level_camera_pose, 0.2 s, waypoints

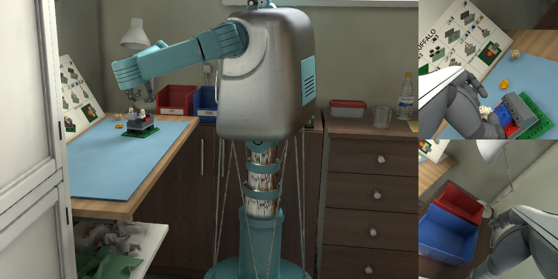R 134 273 2336, 0 100 0, -90 0 43, 96, tips 15 -12 123, 21 106 124, 4 106 125. L -257 435 1872, 0 100 0, 93 0 -37, 20, tips 17 -23 106, 17 -71 107, 6 -45 69. Base. Camera 557, 0 29 96, 100 0 0
R534568834500600500410500543096t500500500i500500500m500500500 L436609718500600500593500463020t500500500i500500500m500500500 B500500500

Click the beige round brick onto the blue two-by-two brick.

R533568834 L436608718500600500593500463023t500502501i500498501m500501504
